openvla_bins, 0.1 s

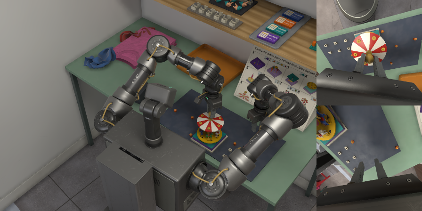R 460 101 1847, 4 70 71, 89 -35 29, 31. L 248 36 1878, 5 70 71, -36 -65 66, 24. Base. Camera 1566, -5 -70 -71

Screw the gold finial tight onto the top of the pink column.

128 128 128 128 128 128 73 129 129 130 128 128 128 0 128 128 128
